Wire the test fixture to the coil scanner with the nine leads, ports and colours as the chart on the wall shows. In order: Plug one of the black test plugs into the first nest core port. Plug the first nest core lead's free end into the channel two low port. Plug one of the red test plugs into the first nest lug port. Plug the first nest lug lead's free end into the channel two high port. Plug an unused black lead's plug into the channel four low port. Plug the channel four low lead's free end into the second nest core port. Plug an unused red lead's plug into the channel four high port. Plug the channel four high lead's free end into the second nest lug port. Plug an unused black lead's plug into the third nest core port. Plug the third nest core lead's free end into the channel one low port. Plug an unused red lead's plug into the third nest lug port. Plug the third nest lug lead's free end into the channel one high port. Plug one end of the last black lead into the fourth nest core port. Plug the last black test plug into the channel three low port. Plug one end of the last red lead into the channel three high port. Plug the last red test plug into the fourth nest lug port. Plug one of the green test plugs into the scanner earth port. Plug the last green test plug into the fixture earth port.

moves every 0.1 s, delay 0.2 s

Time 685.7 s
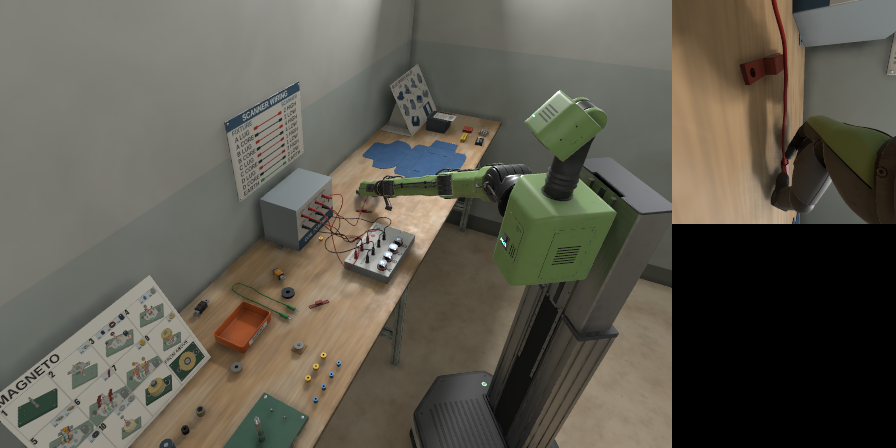C537 R533756655514562577402500518009t517530606i518563608m507544574r490540566e598692571

Ri501495500
Rt500502500i500495500
Rt500503500i500495500
Rt500503500i500495500
Rt501501499i501497499
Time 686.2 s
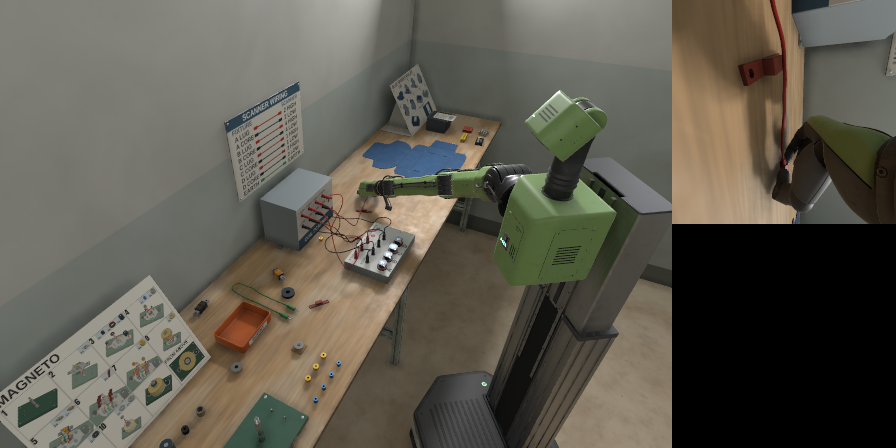C537 R533756655514562577402499518003t517533607i518558608m507544574r490540566e598692571

Rt501508495i502491494m500500498r500500498
Rt502515491i503485489m500500497r500500497
Rt502517490i503483488m500500497
Ri503483488m500500497r500500497
Rt502518490i503481488m500500497r500500497
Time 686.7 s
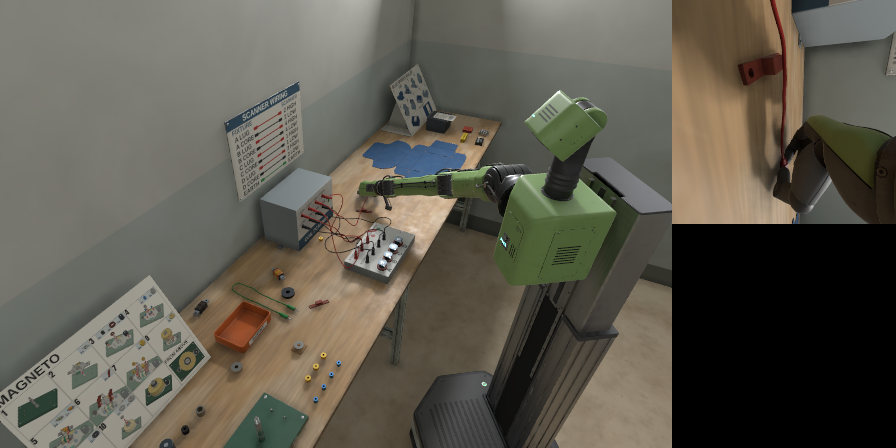C537 R533756655514562577402499518001t518535606i520557608m507544571r490540563e598692571

R501497501500500501500m500500497
R501488502500500502500t502518489m500500497r500500497
R499479503500498505500t502517490i503483488m500500497
R496477501497494510500t502513492i503487491m500500497r500501497
R495479500493492512500t501508495i501491494m500500497r500501497
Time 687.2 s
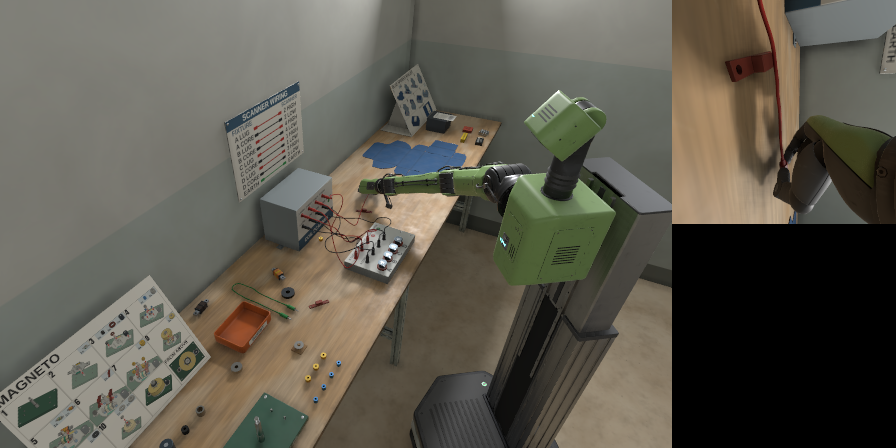C537 R533751656511562577402496517001t517535606i519556609m507544567r490540559e602688574

R496483500491491512500i502491494m500500497
R497486499489491511500m500501498r500501499
R498487497488491511500r500502499
R499486496487491510500t501509496m500501499
R501484494486491508500
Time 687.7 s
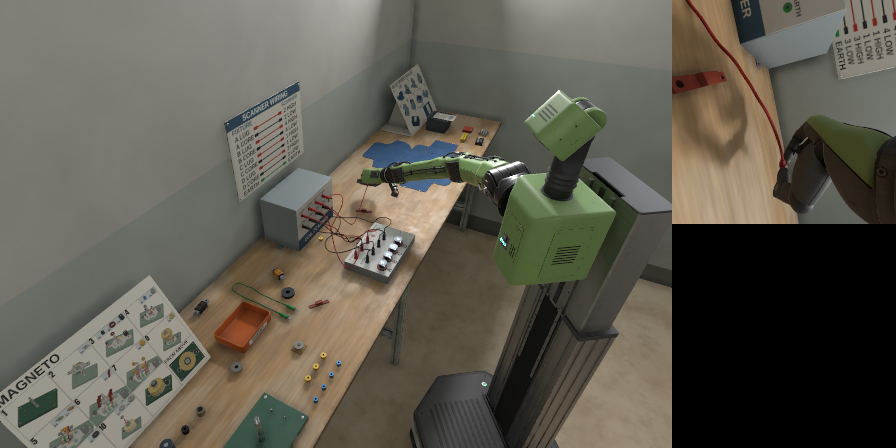C537 R530743655484575565403476504001t518534606i520556608m507545563r490542556e607678579

R502483492485492507500
R503482491484492506500
R504480490483493504500
R504478489483493503500t502511494i501489493
R504476488483493502500t502510495i501490494
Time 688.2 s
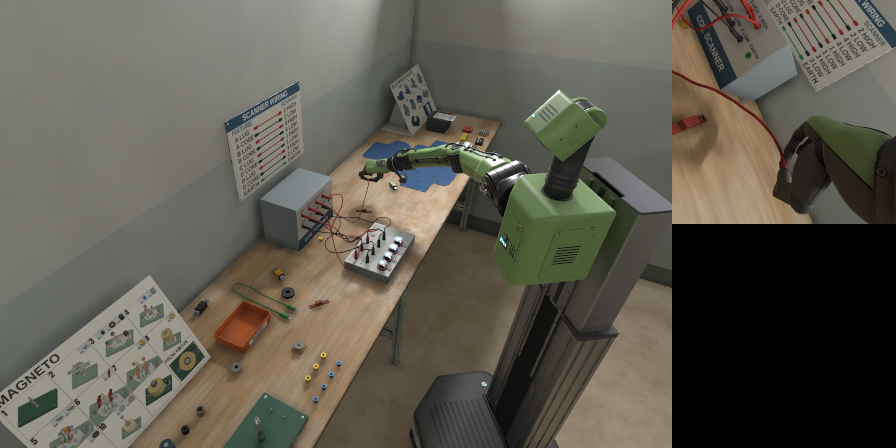C537 R530734650467587537406465499001t518534606i520556608m507545562r490543555e607669582

R505474487483494501500t502512494i501488493
R505473486483494499500t502514493i502487491
R504471483483493498500t502515492i501485490
R503469480484492497500t502517490i502484488
R503468477485490495500t502519488i504482487
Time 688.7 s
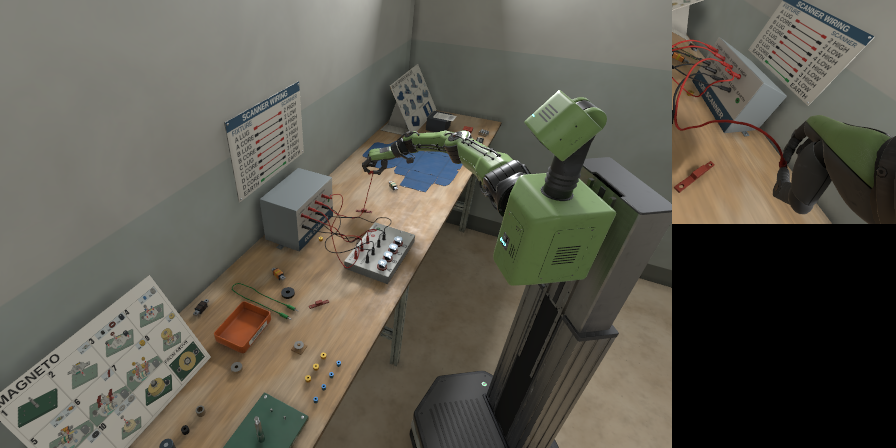C537 R532720642464593503407464498001t518534607i518556608m507545562r490543555e604661584

R502468475487488494500
R501469473489486494500
R501471471492485494500
R500474472494483494500e489483498
R500477472496482495500
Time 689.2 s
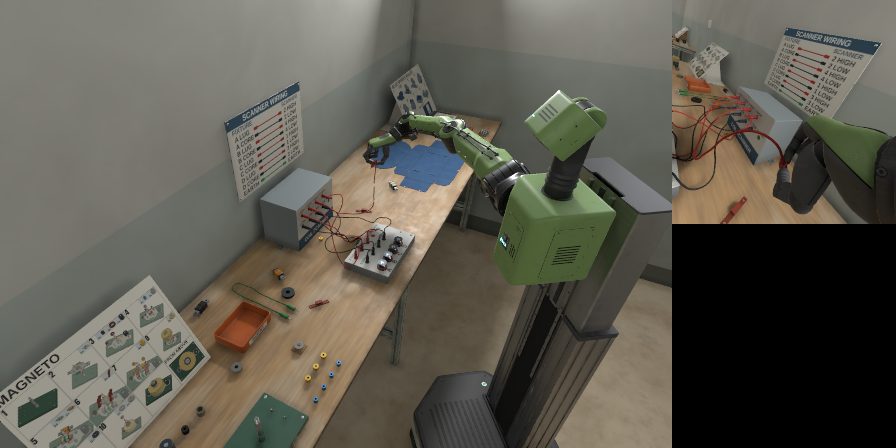C537 R534703627477594475405473484001t518534607i519556608m507545562r490543555e598650584

R500482473498482496500
R500484474499482497500
R502488474499481497500t502518489i503483488
R502490474499481497500t502515492i503486491
R501492474499482497500t501511494i502489493
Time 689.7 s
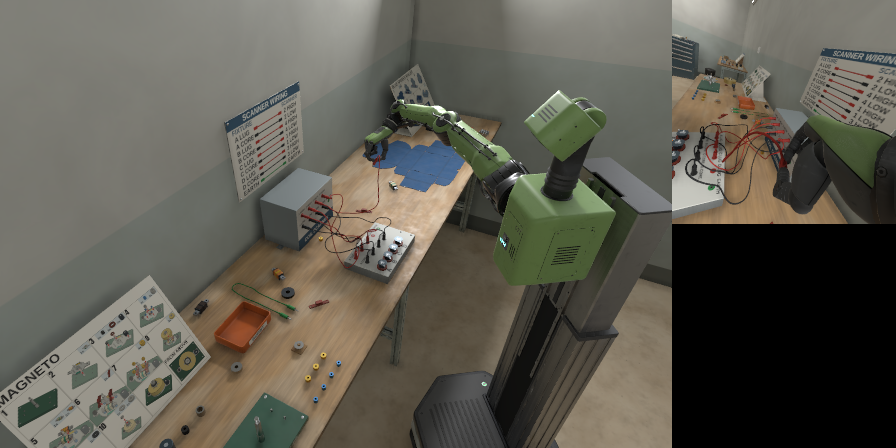C537 R535694613495594467414479453001t518534607i519556608m507545562r490543555e592644582

R501494473498482496500t501509495i501491494
R501495473497482496500
R501496472497483495500
R501497471496483494500
R501499469496484492500
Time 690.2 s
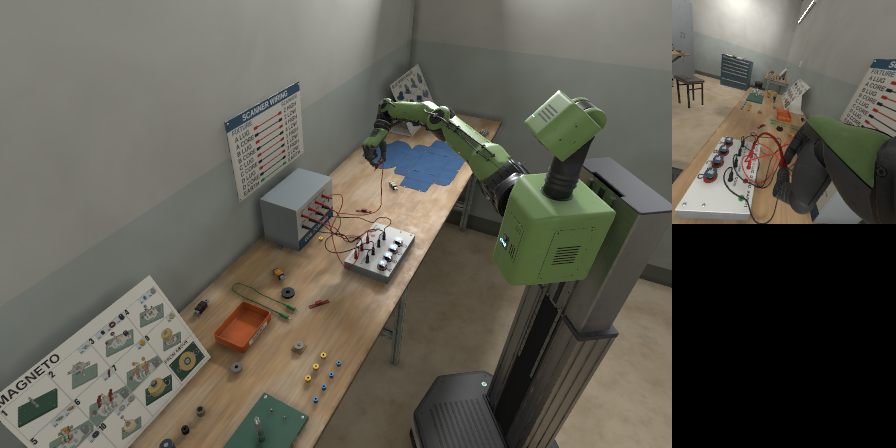C537 R536690598513593465433482428001t518534606i518556608m507545562r490543555e585639580

R500502468496485490500
R500505468496487488500
R501508468497490486500
R502515471498496485500
R503525476499504486500
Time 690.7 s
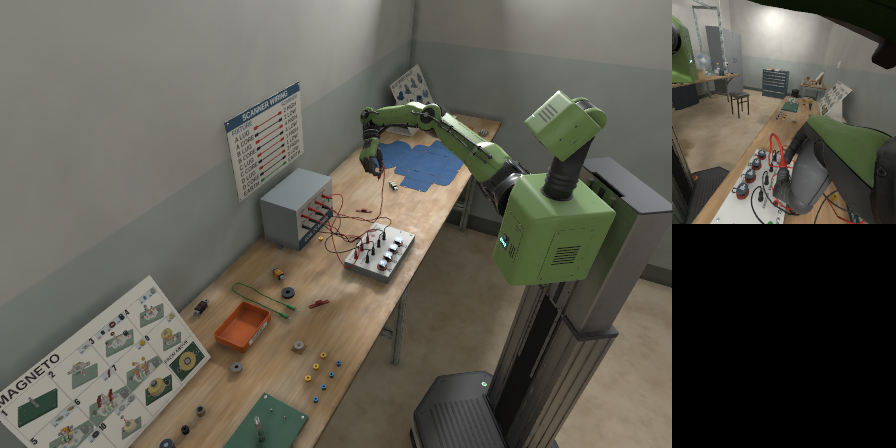C537 R538692581541584466451488413001t518534606i518556608m507545562r490543555e577635575

R503533483500511490500t501511494i502489493
R503535492501516496500t501513493i503488492
R502533499501518499500t501515492i503486491
R501532501501519500500t502516490i504484489
R500531501501519501500t502518489i504483488
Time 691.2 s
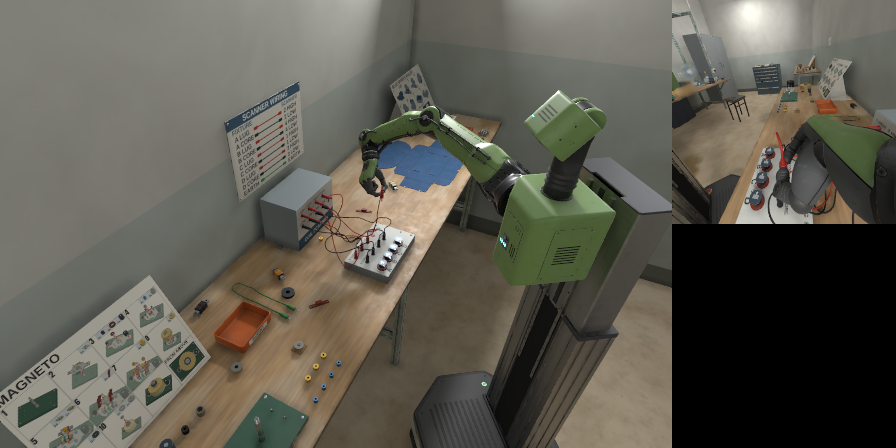C537 R539709573546577456434497425001t518534606i518556608m507545562r490543555e581638578

R499531501501518501500t502519488i504482487
R500529501501517500500
R500525501500516500500
R500521500500513501500t502518490i504483488
R500517500501510500500t502518489
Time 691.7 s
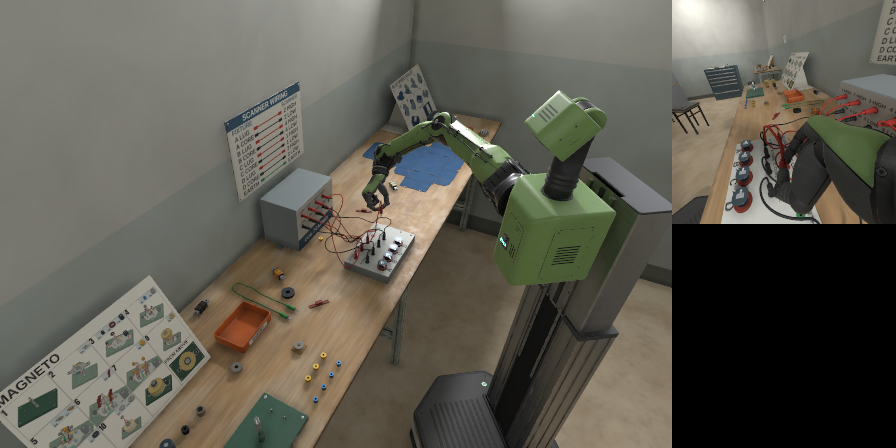C537 R539724573529578444413498451001t518534606i519556608m507545562r490543555e592647582

R500511500501507500500t502515492i503486491
R500505500t501510495i502490494m500500499
R500501500t501509495i502491494
hold
Rm500500501
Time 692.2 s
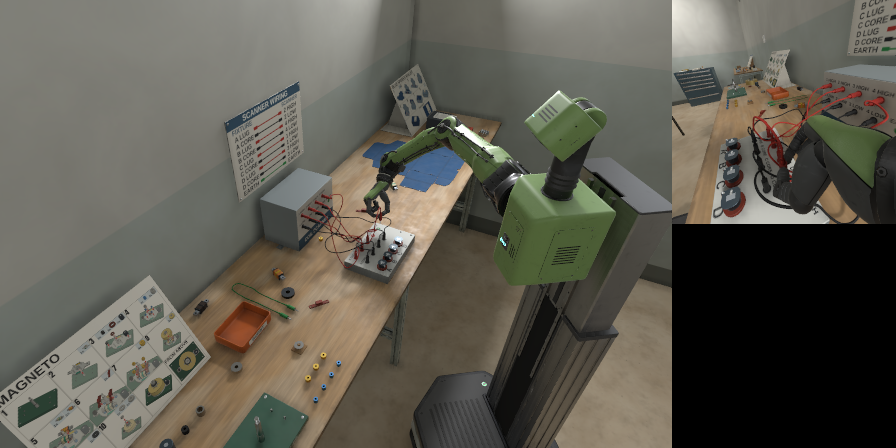C537 R539730573523578442408498460001t518534607i518556608m507545562r490543555e596650583

R500502500500501500500
R500506500500504501500
R500509500500506501500
R501510500500506501500
R501511500500506501500
R500511500501507500500
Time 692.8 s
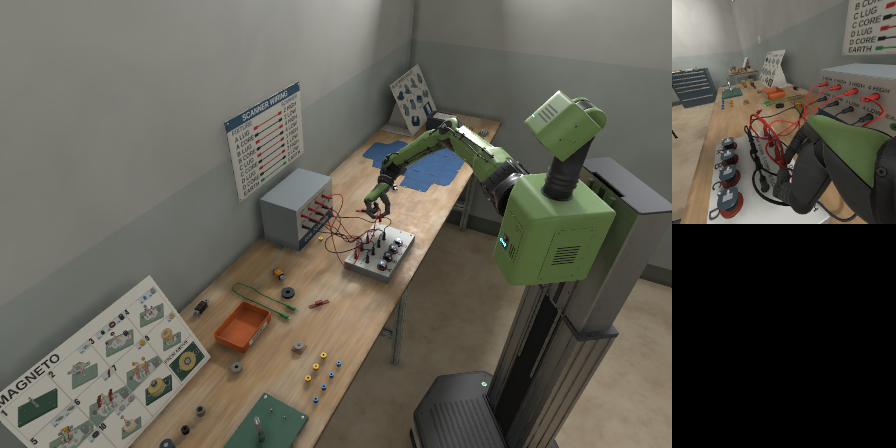C537 R539733573519578441406497466001t518534606i519556608m507545563r490543555e599652584

R500510500501507500500
R499509499500506500500
R497508497500506500500
R492507495500506500500
R489503492500506501500
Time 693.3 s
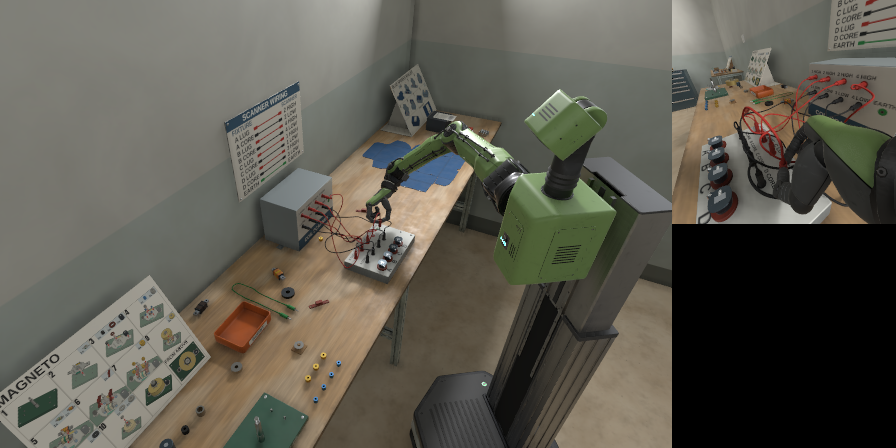C537 R538738573512578439403497477001t518534606i519556608m507545563r490543555e603656584

R487501490500506501500
R487500490500506500500
R488500492501505500500
R491500494501504500500
R496499496
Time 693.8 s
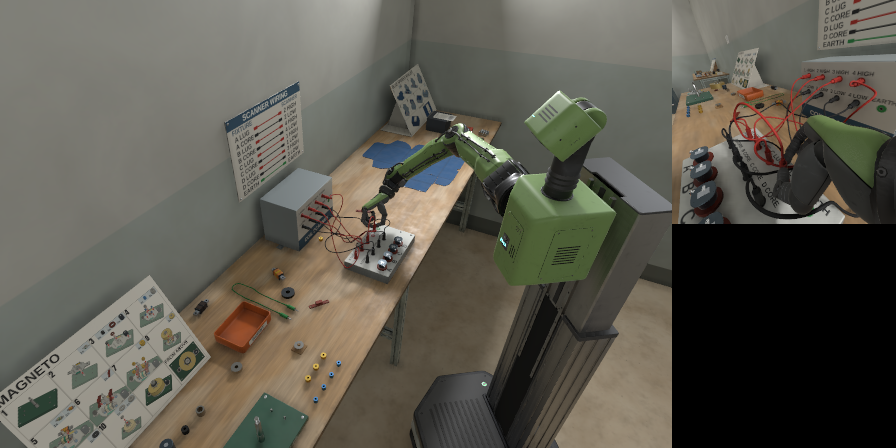C537 R532740568505578438401496488001t518534606i519556608m507545563r490543555e603656584

R501499500500500500500
R505500504500498500500
R506500505500497500500
hold
hold
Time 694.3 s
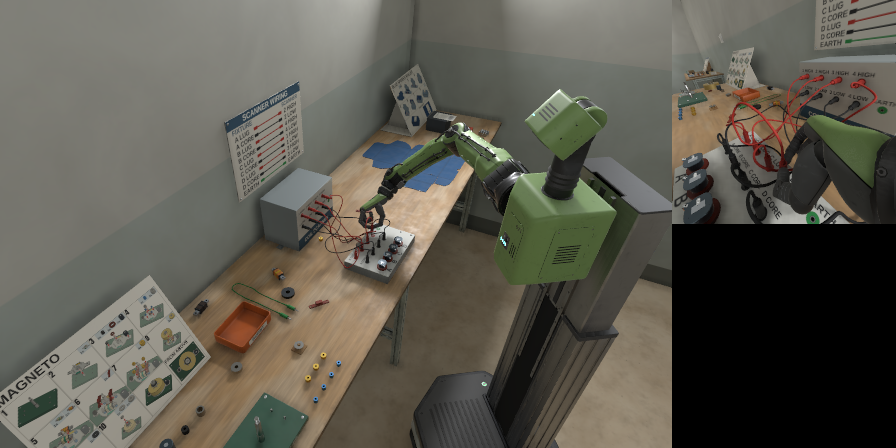C537 R532740568504579438401497489001t518534606i519556608m507545563r490543555e603656584

hold
R500498499500497500500
R501496499501494500500
R501495499502494500500
R500494498502494500500
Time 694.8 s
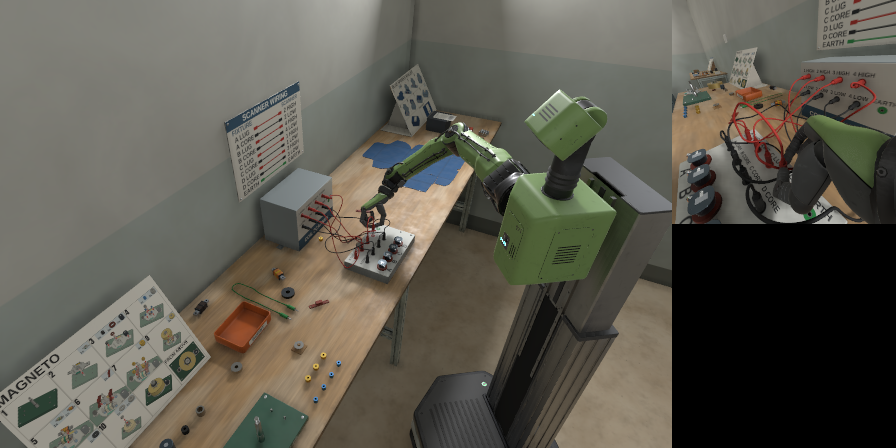C537 R532739569506579439401496485001t518534606i519556608m507545563r490543555e602655584

R501493497502493500500
R502493497501493500500
R503493497500493500500
R503493497500493500500
R502494497500494500500
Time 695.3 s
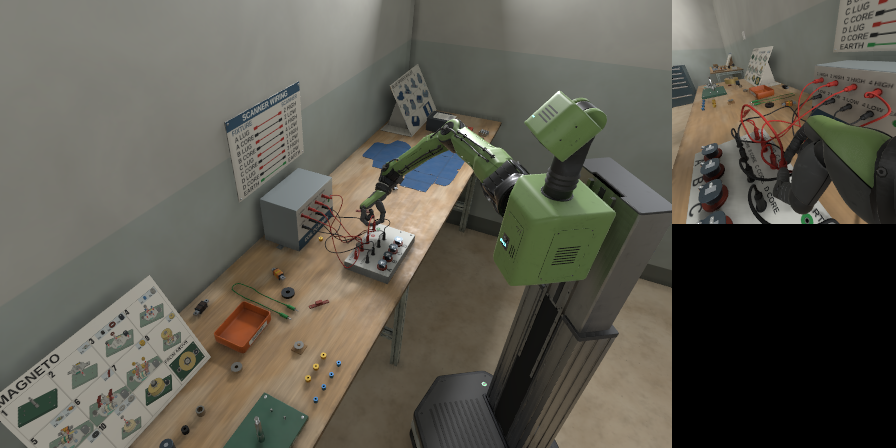C537 R533736568514580442404497472001t518534606i519556608m507545563r490543555e598651584

R502495497500495500500
hold
R501499499
hold
hold
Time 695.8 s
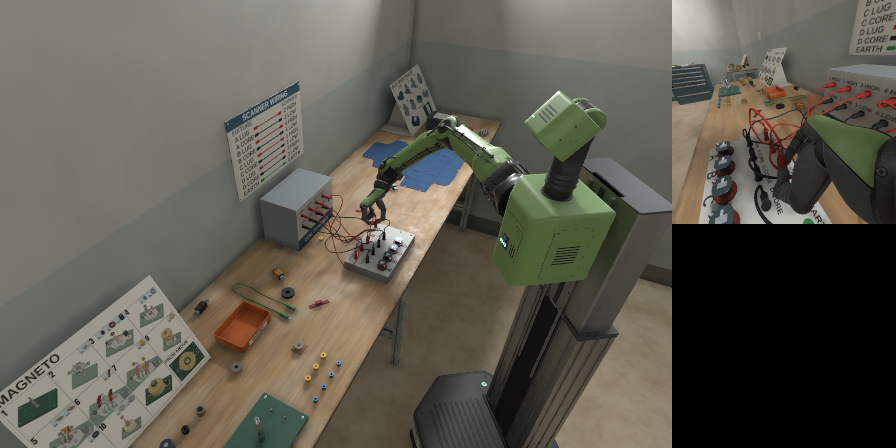C537 R534733567519580444407497464001t518534606i519556608m507545563r490543555e596650583

R502497503500499500500
R503494506500497500500
R503491505500495500500
R502490502500494500500
R499491497500495500500
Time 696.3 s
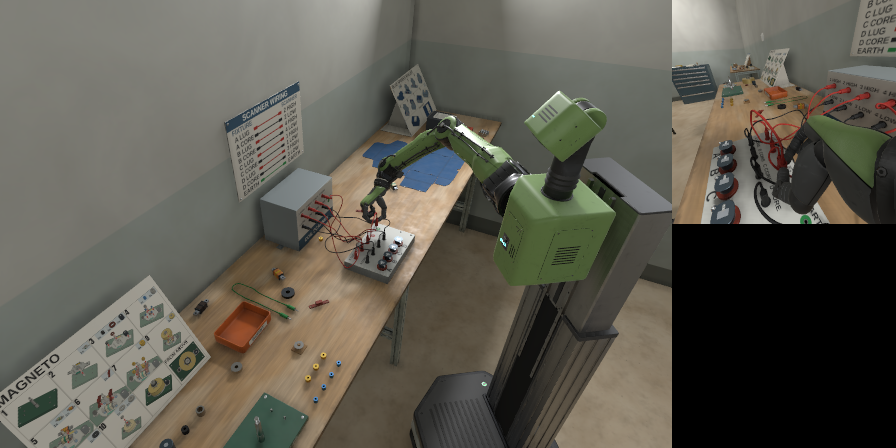C537 R535731569521580444408496460001t518534606i519556608m507545563r490543555e595649583

R497493494500496500500
R498496495
hold
R500500499
hold
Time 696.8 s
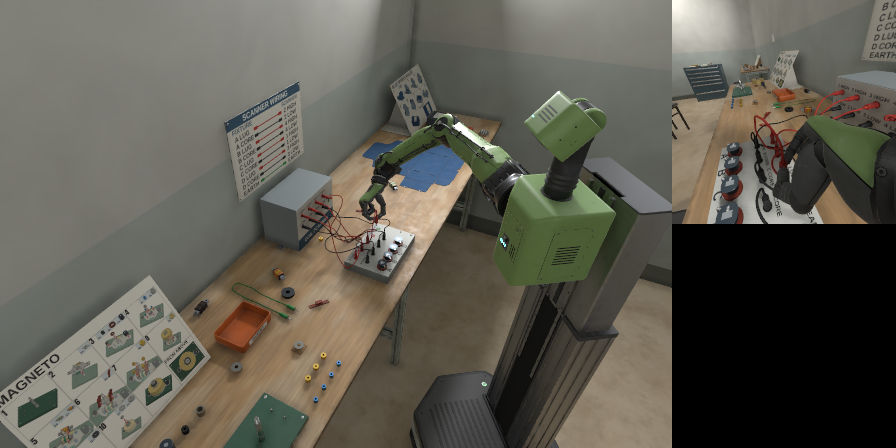C537 R535729567525580445411496455001t518534606i519556608m507545563r490543555e593647582

hold
R501503498501500500500
R502507497502501501500
R502510497501503501500
R502511498500505500500
R501512499500507500500
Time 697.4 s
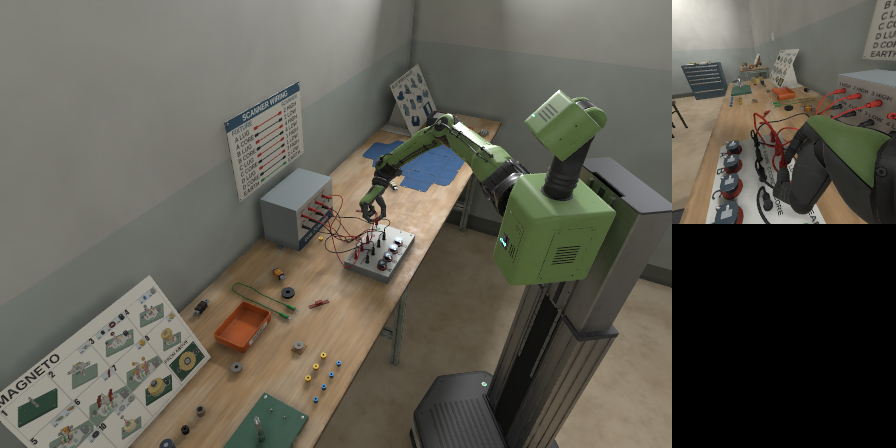C537 R535731566523581446410496456001t518534606i519556608m507545563r490543555e594647583

R500512500501508500500
R500513500500509500500
R500511501500509500500
R499508503500508500500
R497505504501506500500
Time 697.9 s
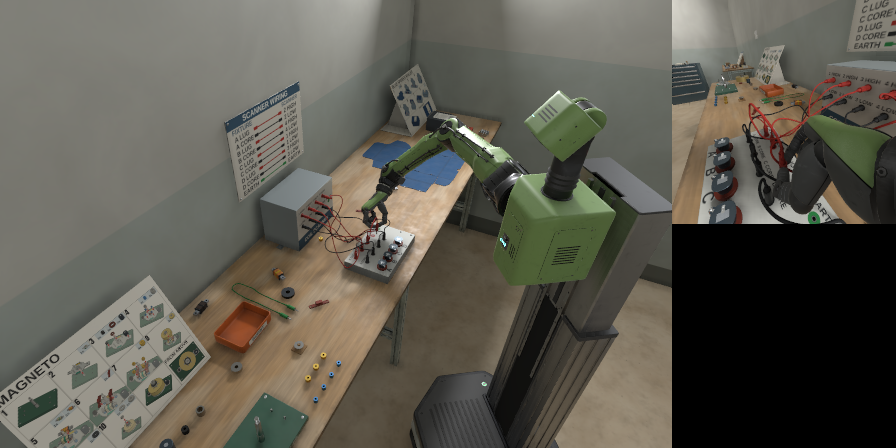C537 R535738566515581443405497470001t518534606i519556608m507545563r490543555e599652584

R496503504501506500500
R495501504500505501500
R496500504500505501500
R496500503500504500500
hold
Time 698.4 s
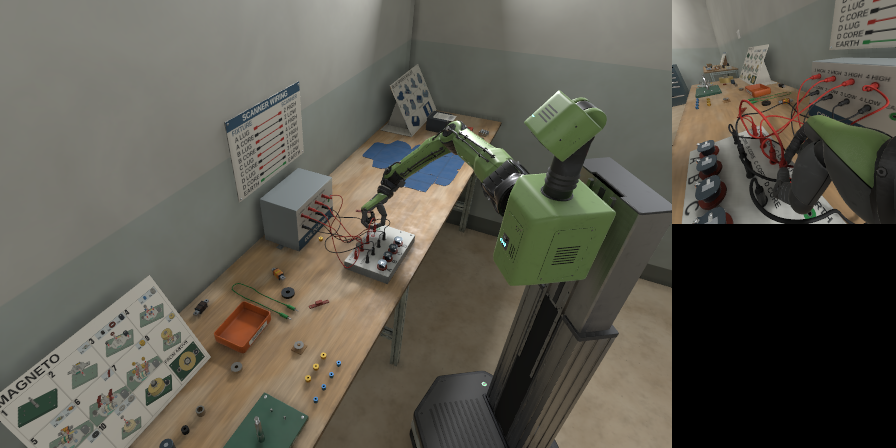C537 R533739568508581442402496480001t518534606i519556608m507545563r490543555e601654584

R499500500500501500500
hold
hold
R500500500
R500501500501501499500
R500502500501502499500
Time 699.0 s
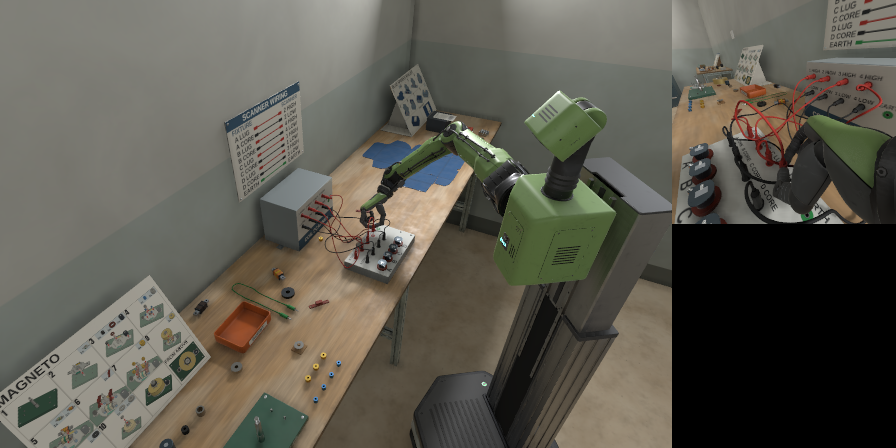C537 R532740569507581442402496482001t518534606i519556608m507545563r490543555e601655584

R500502500
R500503499500501500500
R500503499500501500500
R500502500
R500501500501501501500
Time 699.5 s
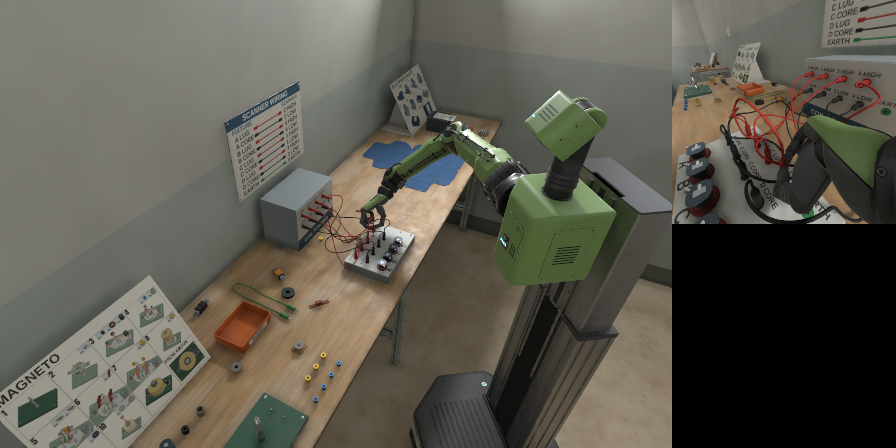C537 R532741569507581442401497485001t518534606i519556608m507545563r490543555e602655584

hold
hold
hold
hold
R500501500500501500500
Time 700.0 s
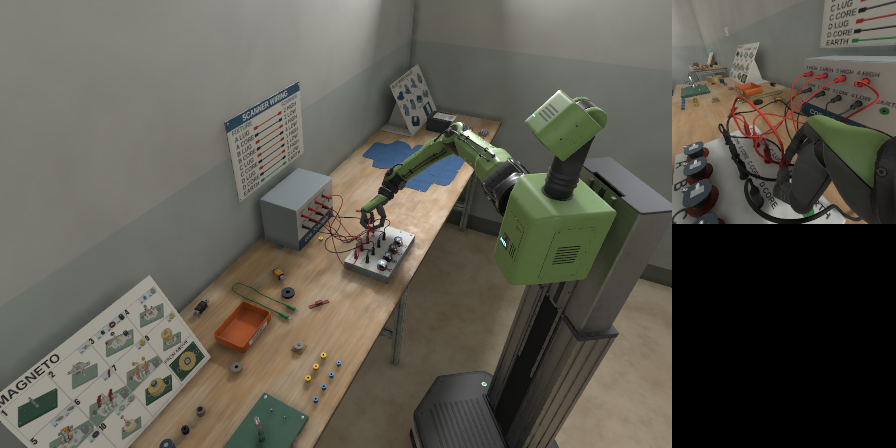C537 R532741569505582443401496486001t518534606i519556608m507545563r490543555e602655584

R500502499
R500502499500501500500
hold
hold
hold
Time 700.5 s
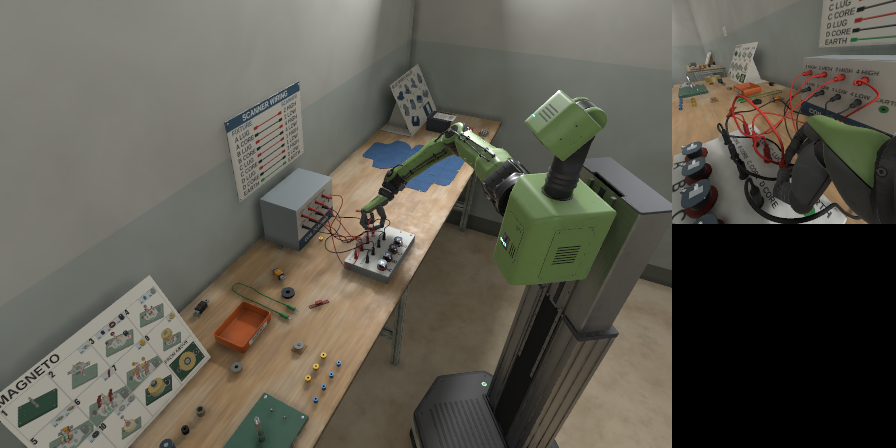C537 R532742569504582443401496487001t518534606i519556608m507545563r490543555e603656584

hold
R500502500500501500500
R500505500501502500500
R500505500501502500500t501511495i502489494
R500505500500502500500t501513494i503487493
R500504500500502500500t501514493i503486492
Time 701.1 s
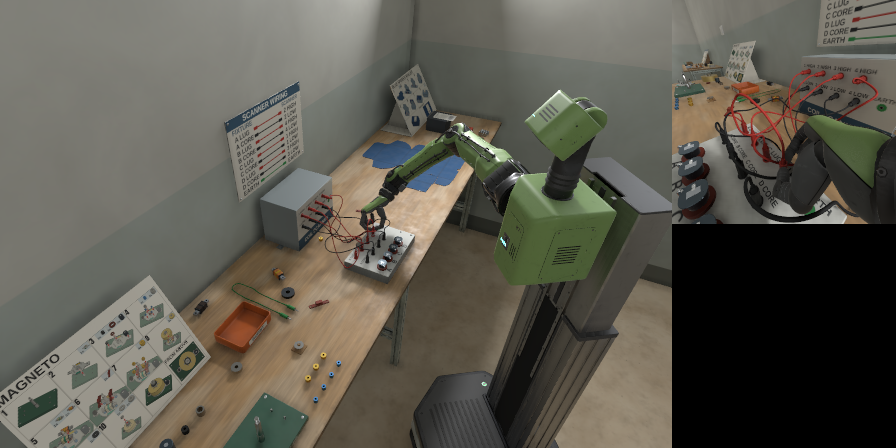C537 R532743569503582443401497490001t518534606i518556608m507545563r490543555e604656584

R501504500t501516491i503484490
R502504500500501500500t502518490i504483489
R502504499500501500500t502520488i504481487
R501504498500501500500
R501504498500502500500
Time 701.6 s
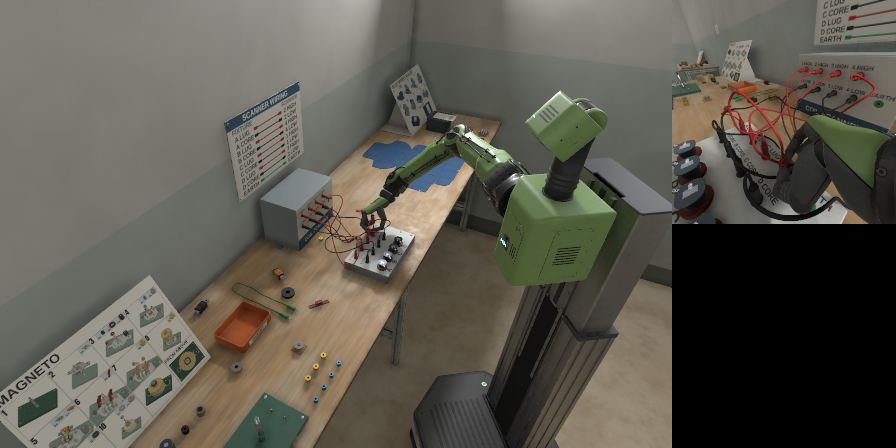C537 R532744569502582443400496492001t518534606i519556608m507545563r490543555e604658584

R500504498500502500500
R499503498500502501500
R499504499
R499504500501502500500
R500504501
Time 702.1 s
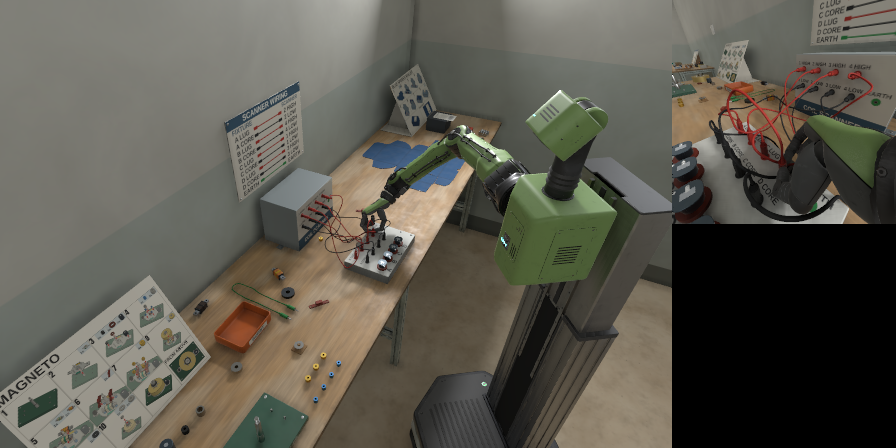C537 R532745569499582443400495495001t518534606i519556608m507545563r490543555e606659584

R501504501500501499500
R501504500
R501505499
R501505499500501500500
R501506499500502500500
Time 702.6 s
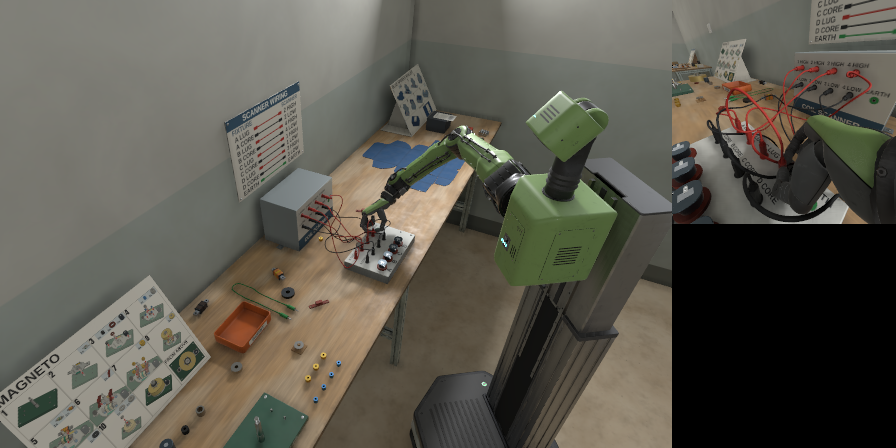C537 R532746569499582443400496496001t519534606i519556608m507545563r490543555e606659584

hold
R500505498
hold
hold
R500501498499499500500t500518491i503483489m500500501r500500501
R500498498499497500500t499509496i501493494m500499505r500498505
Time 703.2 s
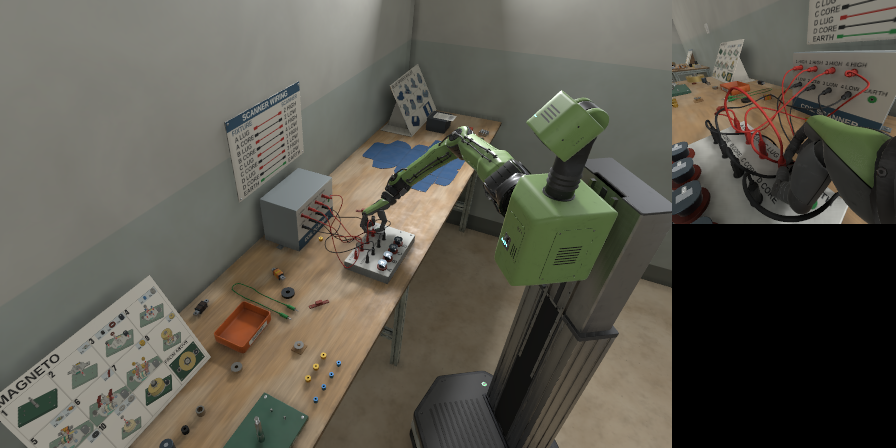C537 R532746569498582443400496498001t519534606i519556608m507545563r490543555e606659584

R500498498t498499500i499504498m500501507r500496507
R500498498500499500500t499495502i499509500m500499509r500498507
Rt499494502i499510500r500499506
Rt499494502r500500504
Rt500498499i500502500m500500502
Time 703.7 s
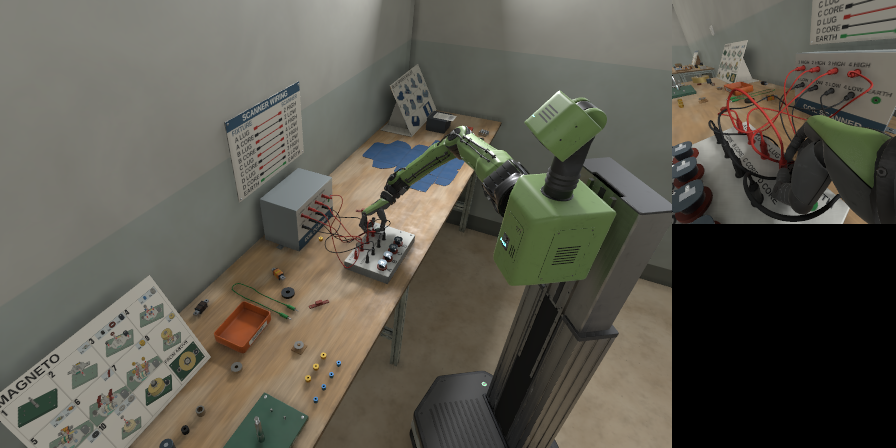C537 R532745569500582442400496495008t518530607i518563608m507544572r490540564e605659584

Rt500500499
R501498501t500499499i500501501
R500492508499499499500
R499484517497497499500
R498474524495496499500
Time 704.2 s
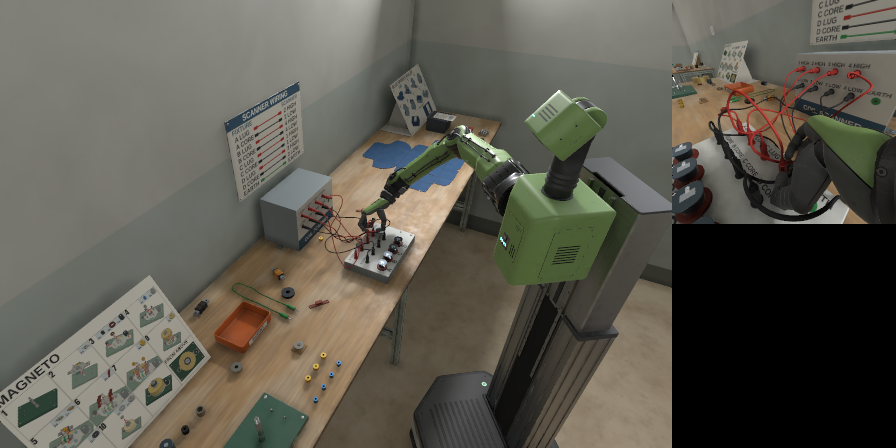C537 R532744570501581442400497494013t518527607i518566608m507544574r490540566e605657584

R498465528495495499500
R497458524495494499500
R495453518496493500500
R490451511498492501500
R485451504500491502500
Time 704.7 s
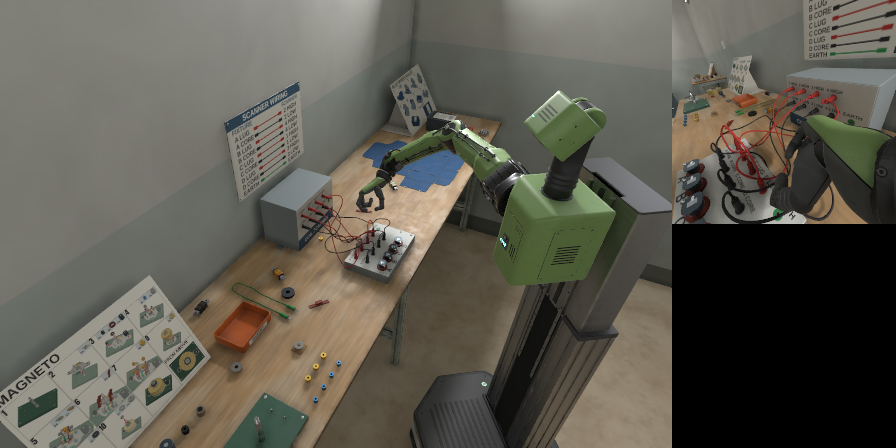C537 R530724583508576435401497484013t517527607i518567608m507544574r490540566e598652584

R482451498501490503500
R482450494502490504500
R483451492503490503500
R485452491503490503500
R488457491503491503500
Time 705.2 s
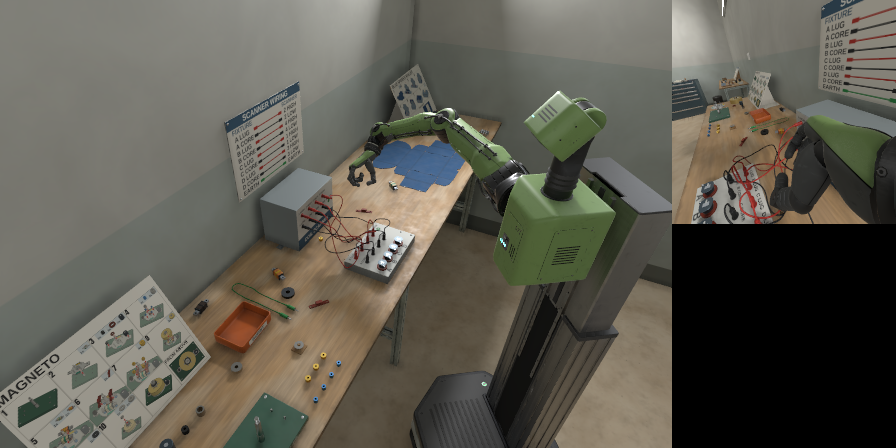C537 R521697583515578440406493466013t517527607i518567608m507544574r490540566e589639581

R492464492502492502500
R494471493502494502500
R496478495501496501500
R498488497501498500500
hold
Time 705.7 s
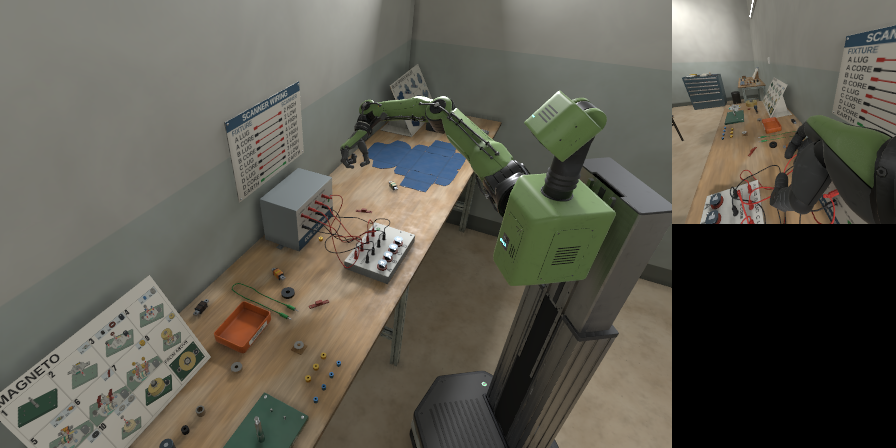C537 R517679579520582446412491454013t517527607i518567608m507544574r490540566e583630577

hold
hold
hold
B501500500
B509500500
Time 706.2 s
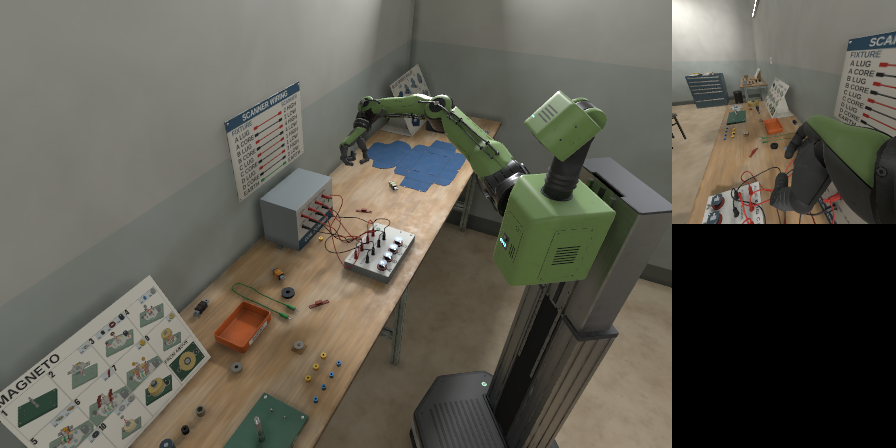C537 R516678579520582446412491453013t517527607i518567608m507544574r490540566e583629577

B522500500
R497501499500500500500 B530500501
B527500501
B514500502
B503500507
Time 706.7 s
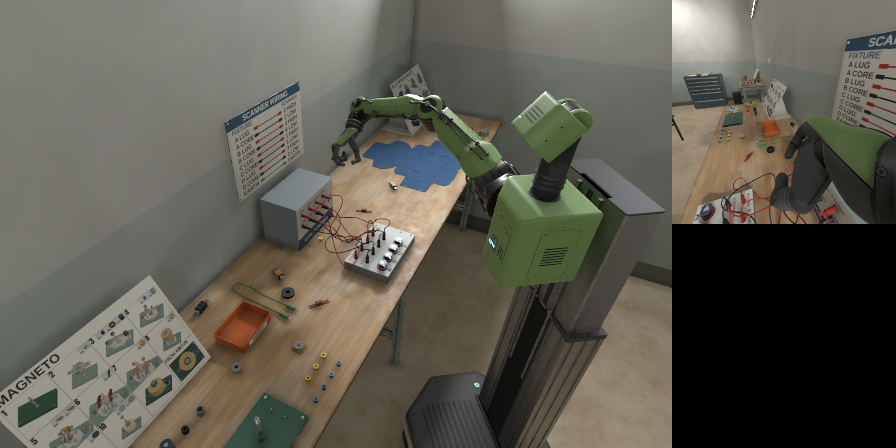C537 R505679577520582446412491453013t517527607i518567608m507544574r490540566e573629576

B498500518
B499500532
R496501498 B500500545
R494502497 B500500556
B500500564
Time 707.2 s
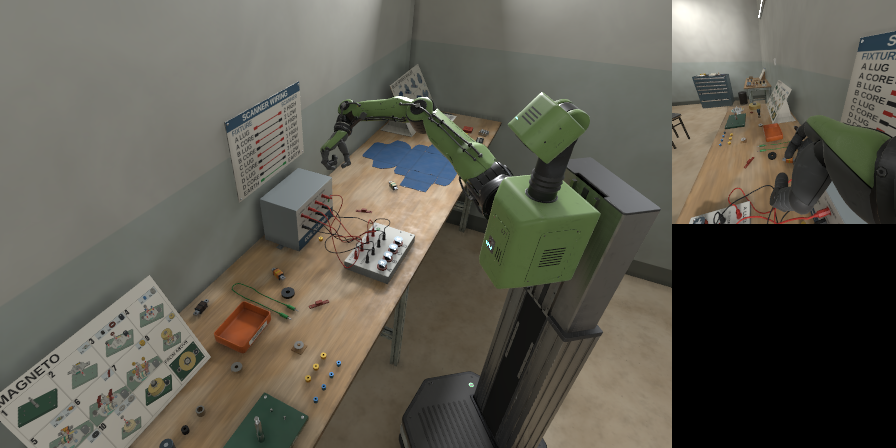C537 R495678566525582448417490445013t517527607i518567608m507544574r490540566e562629570

B500500570
R502498498 B500500573
R499500498 B500500575
B500500573
B500500568
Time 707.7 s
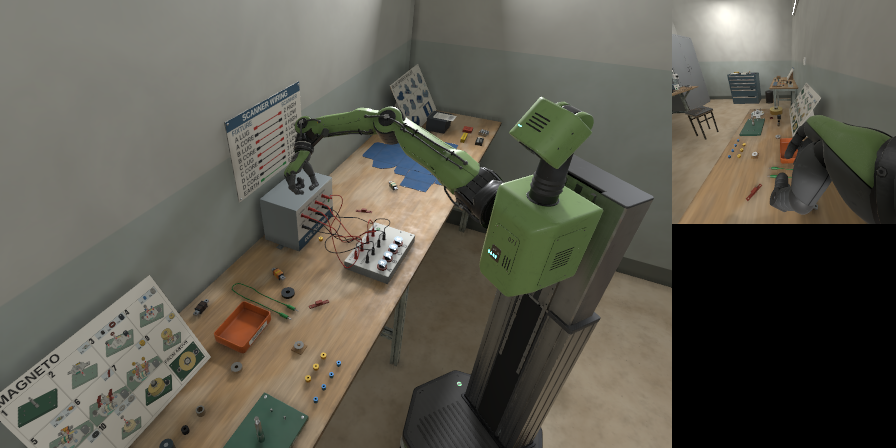C537 R472678526538582456434491425013t517527607i518567608m507544574r490540566e535629549

B500500561
R502499501 B500500553
B500500543
R500500501 B500500530
R500500502 B500500516
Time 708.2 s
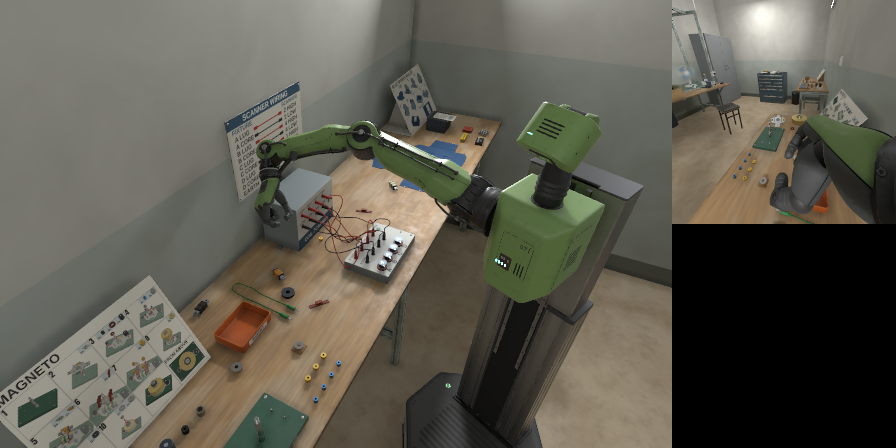C537 R461678490547582466452491413013t517527607i518567608m507544574r490540566e518629526

R501500503
hold
hold
hold
hold
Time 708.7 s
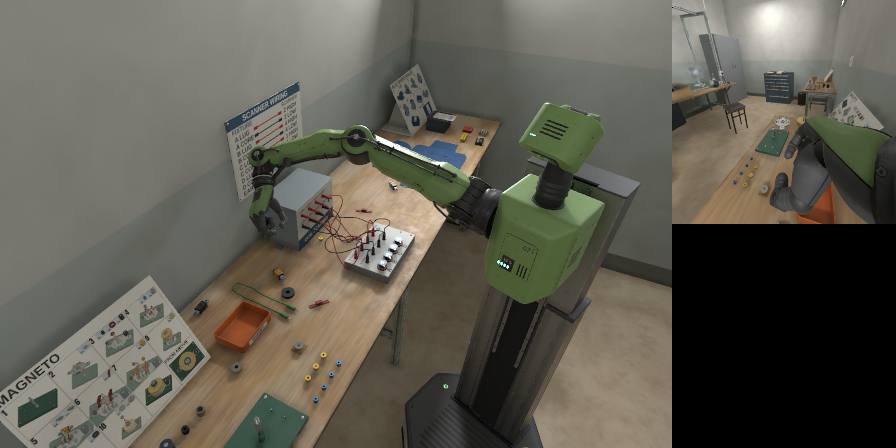C537 R460678487547582467455491411013t517527607i518567608m507544574r490540566e516629523

hold
hold
R500501500
R500505500e500505500
R500512500e500512500
R500518500e500518500
